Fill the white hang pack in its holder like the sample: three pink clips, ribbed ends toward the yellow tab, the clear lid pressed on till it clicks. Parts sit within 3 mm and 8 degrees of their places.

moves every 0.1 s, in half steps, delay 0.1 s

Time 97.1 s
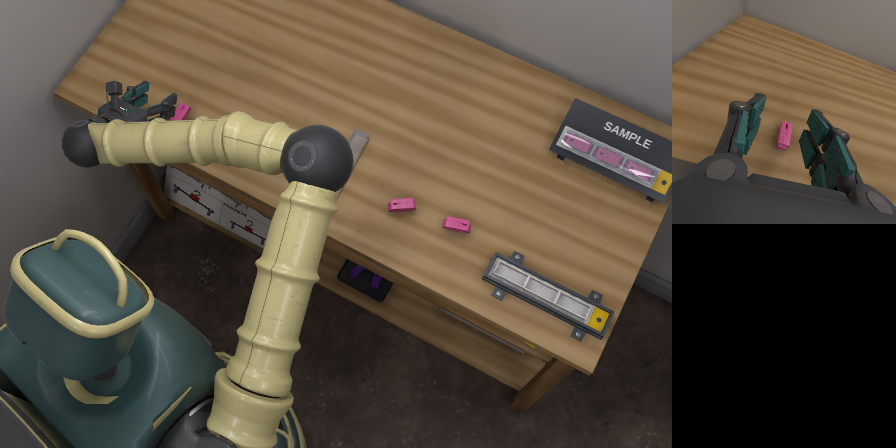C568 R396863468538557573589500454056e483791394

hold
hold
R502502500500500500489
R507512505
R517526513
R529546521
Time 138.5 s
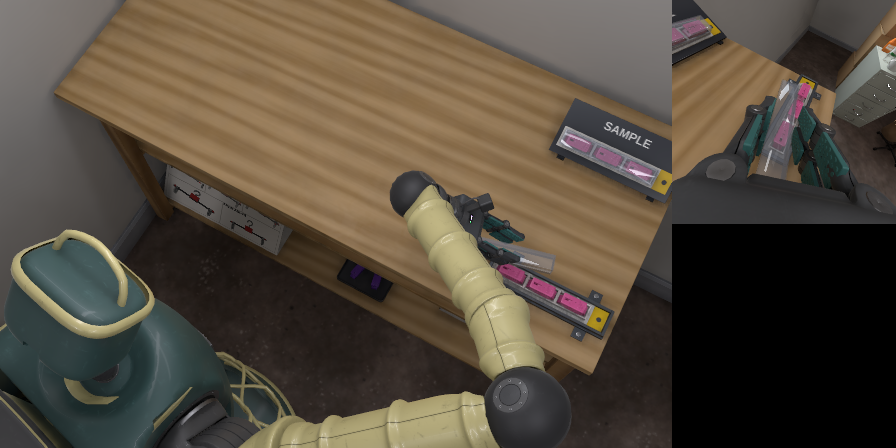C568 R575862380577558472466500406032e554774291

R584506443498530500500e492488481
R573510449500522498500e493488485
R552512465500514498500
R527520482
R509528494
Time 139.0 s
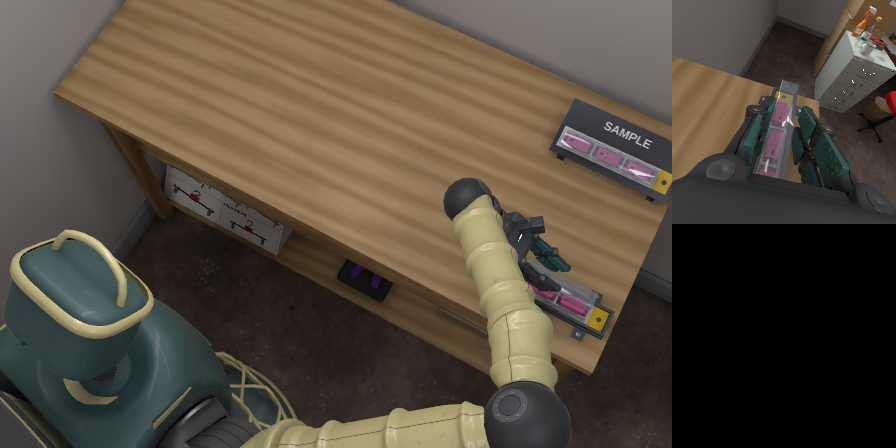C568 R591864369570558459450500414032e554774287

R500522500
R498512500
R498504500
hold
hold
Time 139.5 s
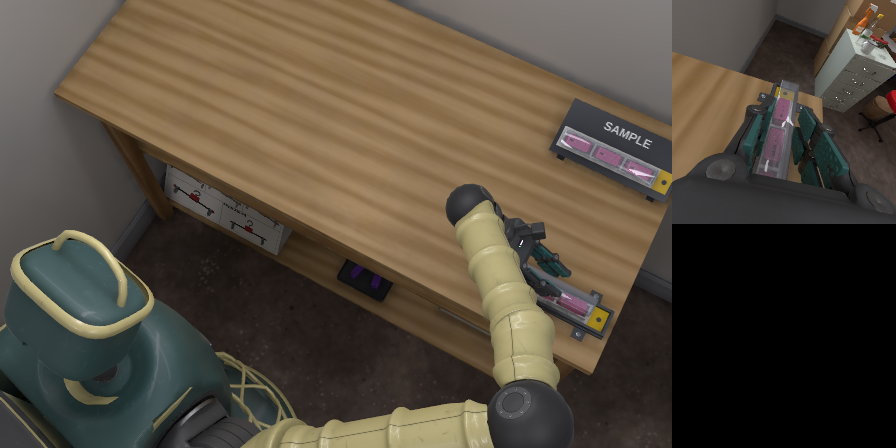C568 R592869368571558459450500413032e555776288

hold
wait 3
R505516503491500504500
R509530506484500509500
R507530507487500507500
R503518504496500503500
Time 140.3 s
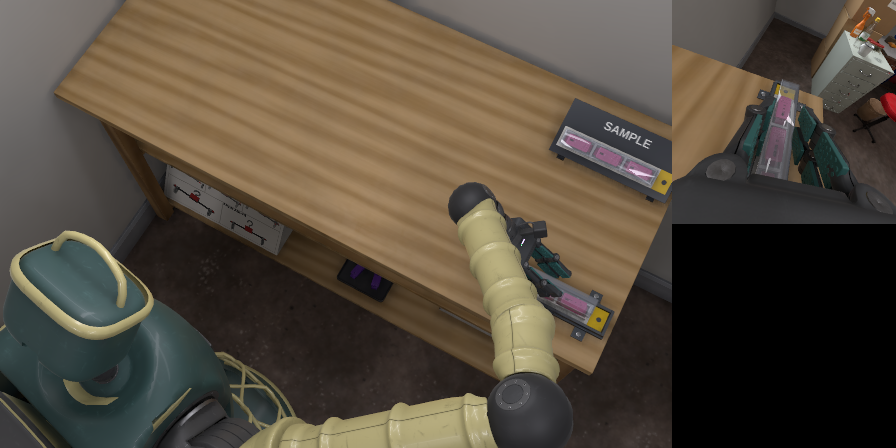C568 R593872369569557455450493414033e555777292

R494506501
R490504502
R492504500
R495502493
R496504489506500499500
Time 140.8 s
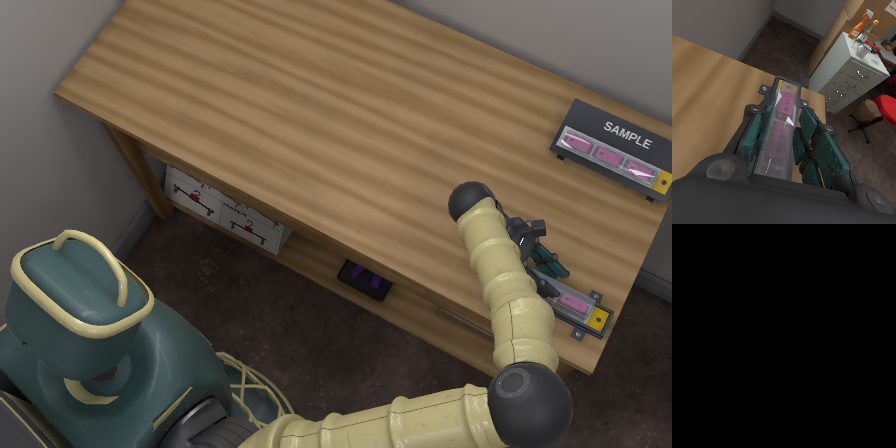C568 R592874369568557454450491414035e556778294

R496506493511500496500
R497506496511500494500
R500506500509500494500
R500502500505500497500
R500500500
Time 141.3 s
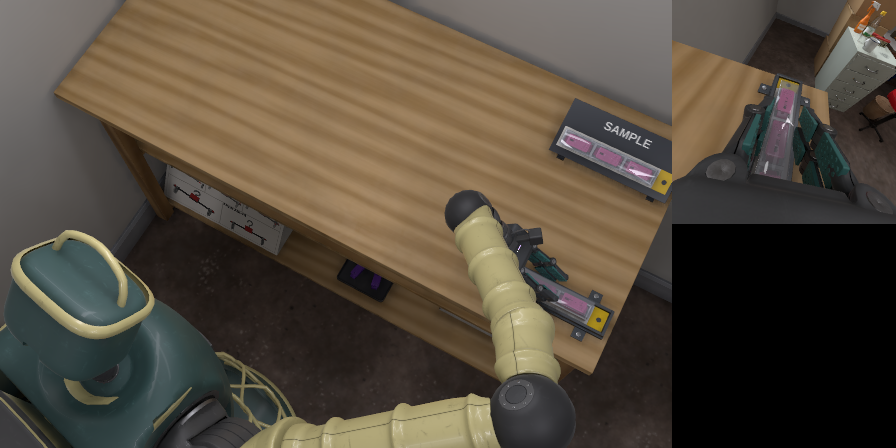C568 R592876368571557459450500413035e556779291

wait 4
R500502500
hold
hold
R500508500
R500516500
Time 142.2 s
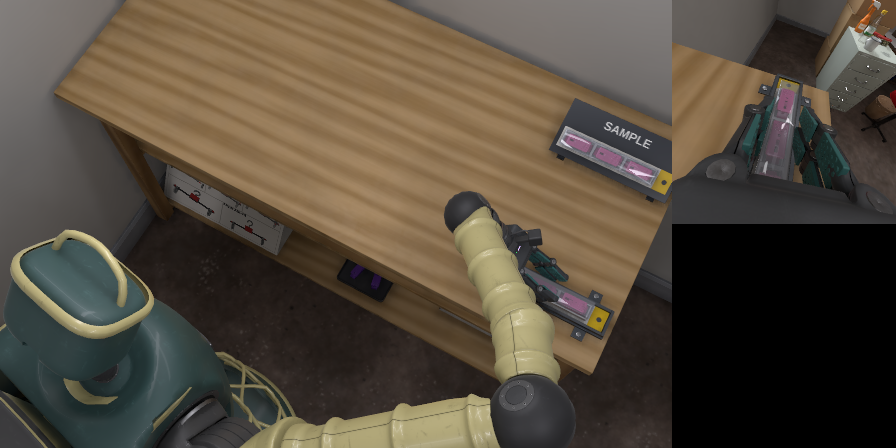C568 R592876368571557459450500413035e556779290

R500524500
R502530500
R502530500
hold
hold
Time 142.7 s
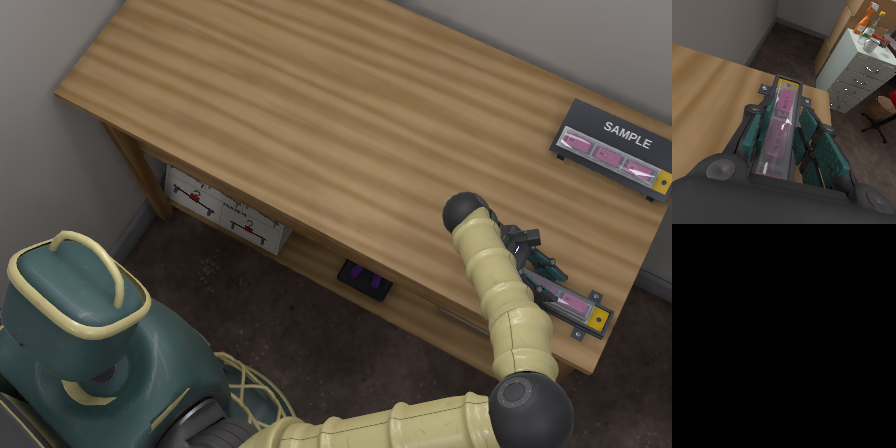C568 R592876368572556459450501413035e557779292

hold
hold
R502516500
R502504500
R502498500
R502496502
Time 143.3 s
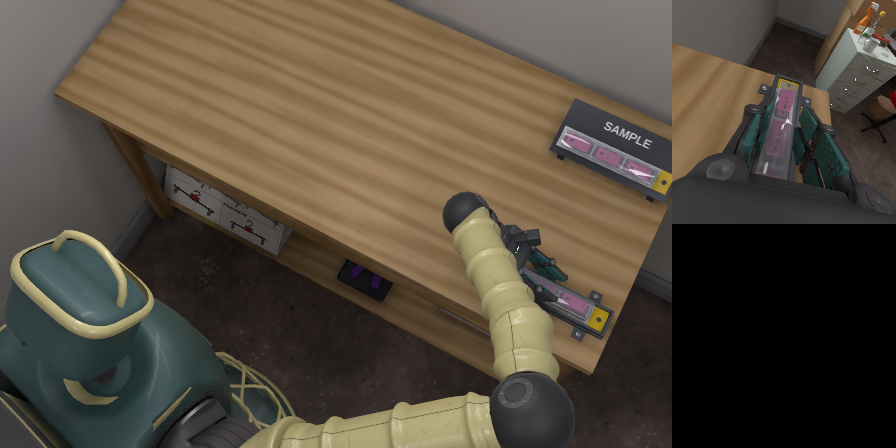C568 R592876368572556459450501413035e556779291

hold
R500496502
hold
hold
hold
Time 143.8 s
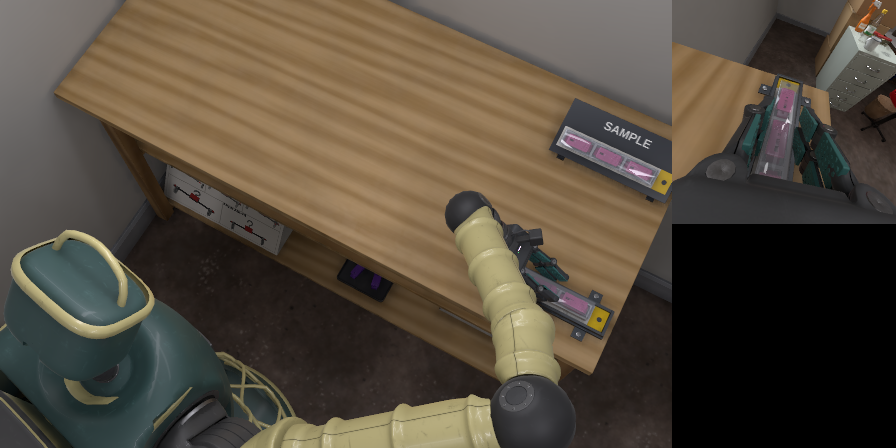C568 R592876368571558459450500413035e556779290

hold
hold
R500502500
R500506500
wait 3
R500502500500500502515
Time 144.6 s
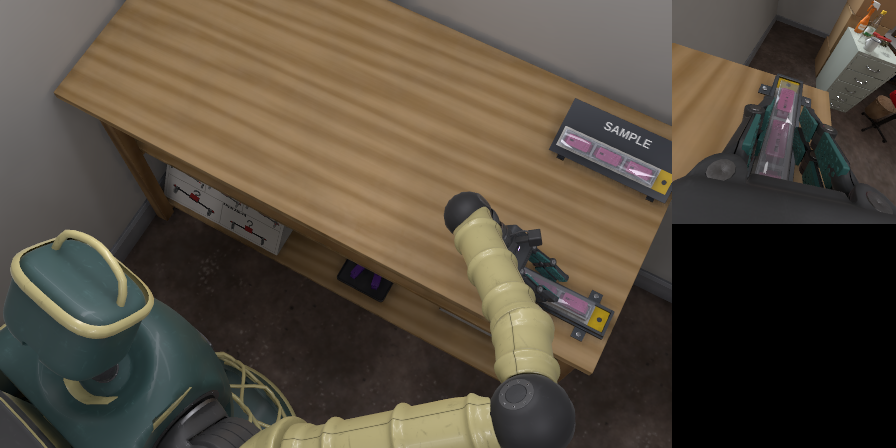C568 R592876368571557459450501413035e556779291

hold
hold
hold
R498498502502500500540
R498490502500500500540
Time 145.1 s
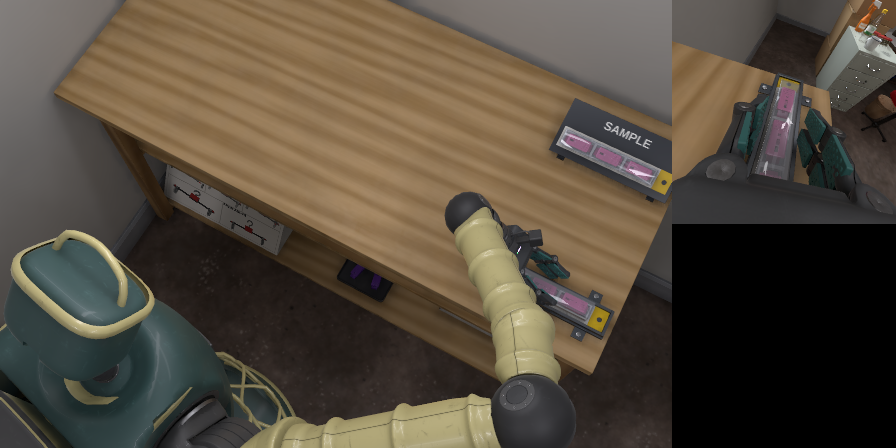C568 R592876368571557459450500413054e557779290

R496476501500500500540
R489456506500500500526
R480440512
R469432518
R460430524
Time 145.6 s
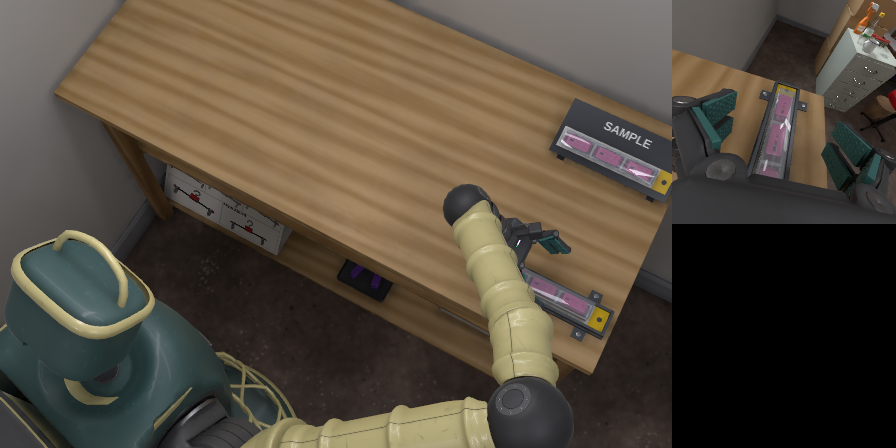C568 R590868369571558460450501413112e554775289

R451432528e462448524
R447436531498502500500e450436534
R449446529e457448531
R458458525e459454529
R471472518e460458526
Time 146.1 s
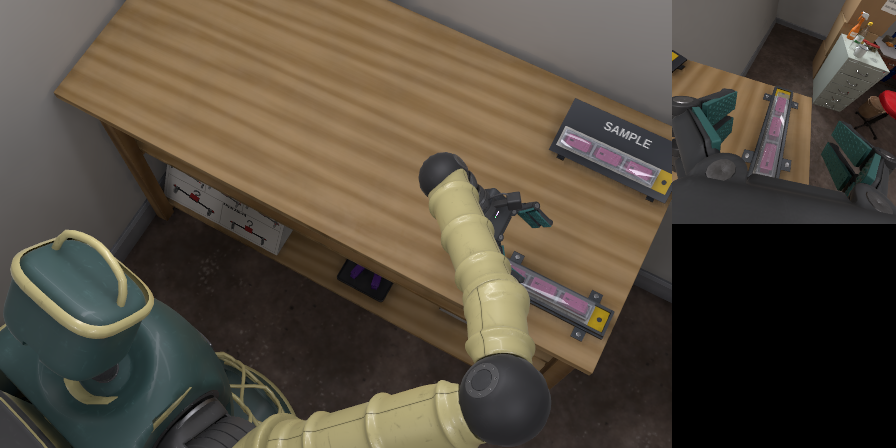C568 R577851377571557459450500414112e544762294

R478482513e467466521
R487490507e482482510
hold
hold
hold
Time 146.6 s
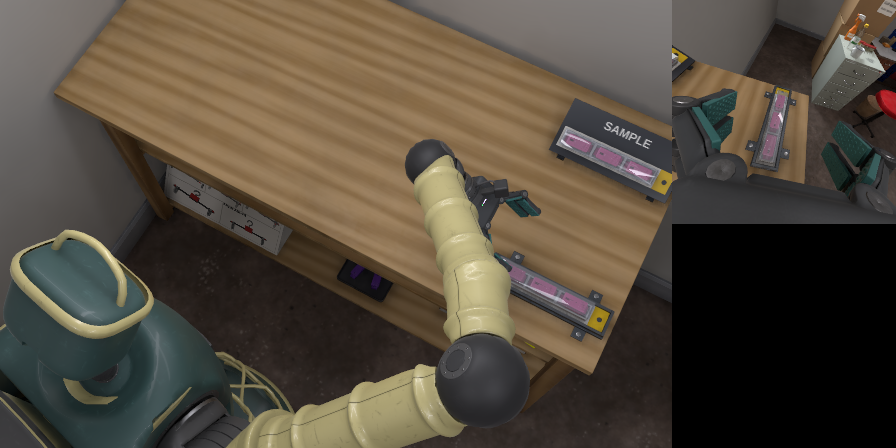C568 R573846379571558459450500414112e538755299

hold
hold
hold
hold
hold
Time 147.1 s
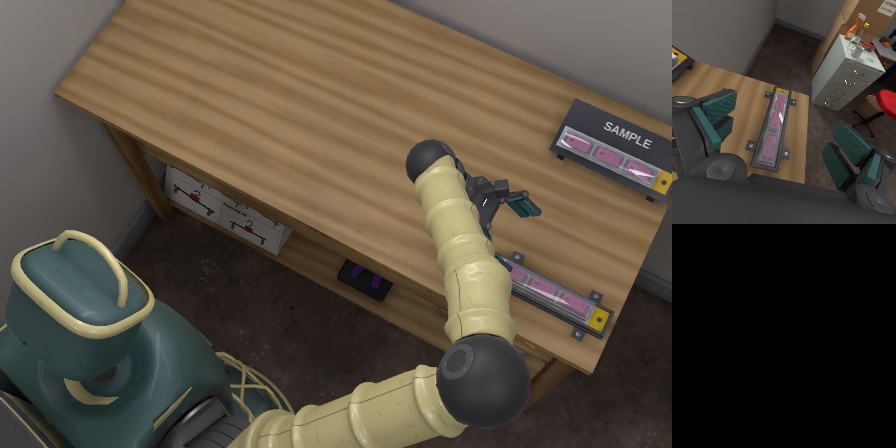C568 R573846379571558459450500414112e538755299

hold
hold
hold
hold
hold
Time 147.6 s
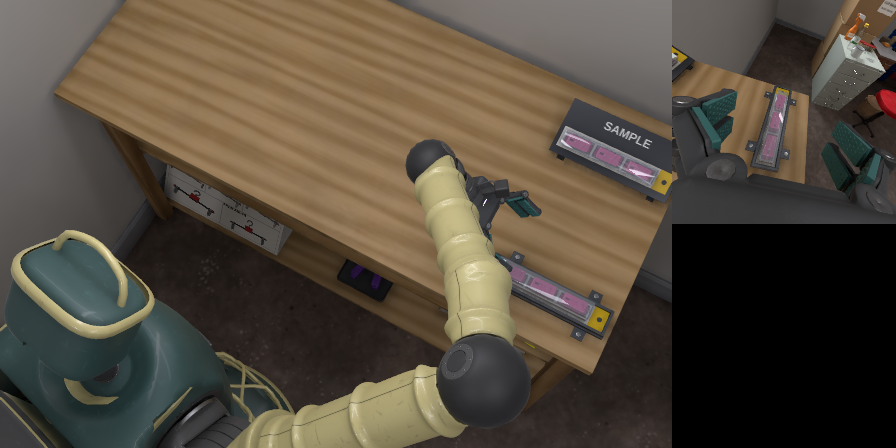C568 R573846379571558459450500414112e538755299

hold
hold
hold
hold
hold
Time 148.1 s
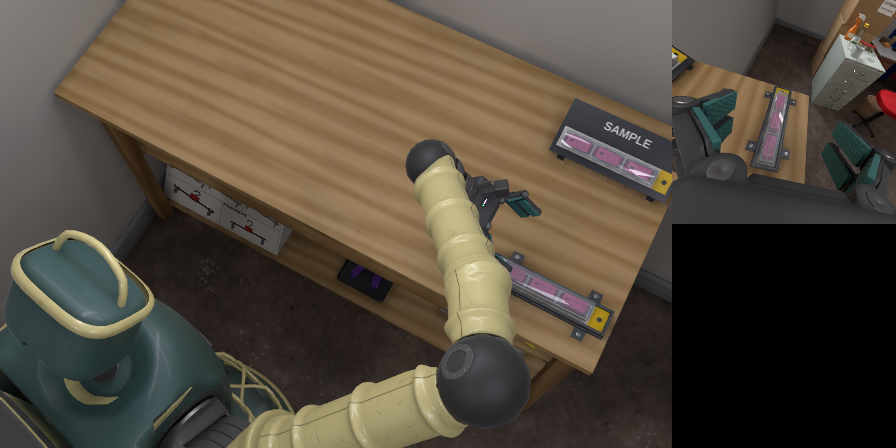C568 R573846379571558459450500414112e538755299

done
